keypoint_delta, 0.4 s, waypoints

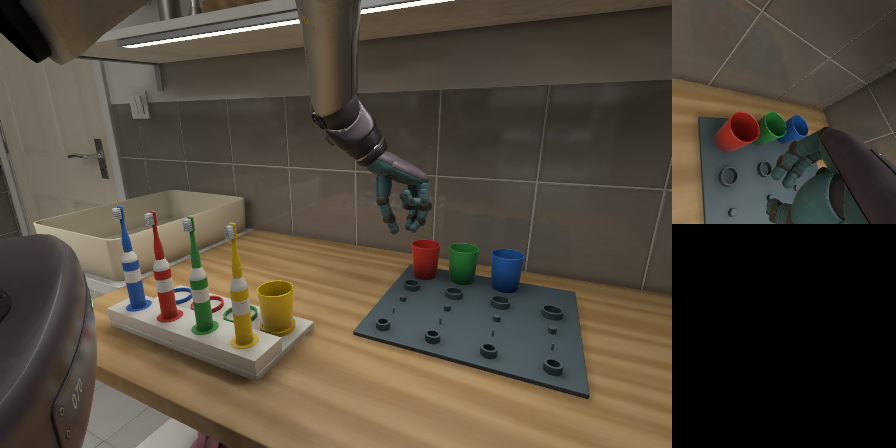R 114 203 649, 6 99 -14, 94 -2 33, 18, tips 15 30 124, 24 63 125, 6 63 125, -10 40 66, -21 39 60. Base. Camera 351, -1 29 96, 100 3 0

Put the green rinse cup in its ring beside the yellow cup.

R598521538504499494503500517t500500500i500500500m500500500l500500500 B500500500
